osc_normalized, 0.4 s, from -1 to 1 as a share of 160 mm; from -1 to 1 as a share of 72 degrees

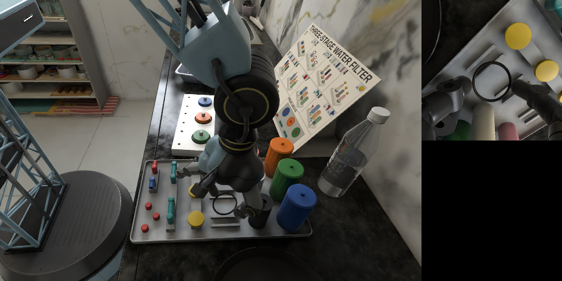R 694 -352 79, -1 2 -100, -66 75 2, 49, tips 0 -37 176, 30 119 161, 0 35 178, -30 119 161. Base. Camera 618 -618 516, 9 72 -69, 99 -10 3

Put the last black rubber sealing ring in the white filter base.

[-0.100, 0.368, 0.088, 0.001, -0.001, -0.091, 0.32, 0.000, -0.007, 0.000, 0.000, 0.009, -0.001, 0.000, 0.001, 0.001, 0.000, 0.009, -0.001, 0.000, 0.000, 0.000]
